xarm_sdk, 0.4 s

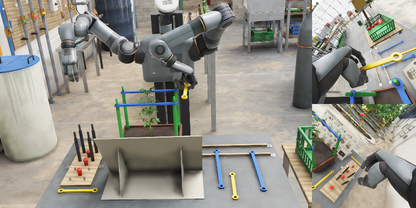R 436 -409 405, -2 1 -100, 99 17 -2, 29, tips 17 24 123, 26 70 125, 6 70 124, -13 40 67. L 494 105 343, 1 2 -100, 20 -98 -2, 2, tips 17 -32 107, 25 -57 109, 6 -45 63, -14 -42 57. Base. Camera 1913 137 910, -91 -11 -40, -9 99 -8
right.set_servo_cartesian([436.5, -409.1, 405.5, -178.8, -0.7, 99.7])
right.set_gripper_position(259)
right.move_thumb(17.2, 23.9, 123.2)
right.move_index(25.6, 69.6, 125.0)
right.move_middle(5.6, 69.8, 124.3)
right.move_ring(-13.1, 40.0, 66.6)
left.set_servo_cartesian([494.0, 105.1, 343.0, -178.9, -1.0, 11.5])
left.set_gripper_position(20)
left.move_thumb(16.6, -32.1, 107.1)
left.move_index(24.8, -56.6, 109.2)
left.move_middle(5.6, -45.2, 63.4)
left.move_ring(-13.5, -42.4, 56.5)
base.move(0.0, 0.0, 0.0)

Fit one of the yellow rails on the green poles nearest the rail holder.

right.set_servo_cartesian([436.3, -409.0, 405.5, -178.9, -0.7, 99.7])
right.set_gripper_position(263)
right.move_thumb(17.2, 23.1, 123.3)
right.move_index(25.5, 69.9, 124.6)
right.move_ring(-13.2, 40.2, 66.4)
left.set_servo_cartesian([466.5, 55.0, 364.1, -179.0, -0.8, 11.6])
left.set_gripper_position(0)
left.move_thumb(19.1, -45.2, 101.4)
left.move_index(23.8, -44.2, 101.1)
left.move_middle(5.6, -44.8, 63.7)
left.move_ring(-13.3, -42.0, 56.8)
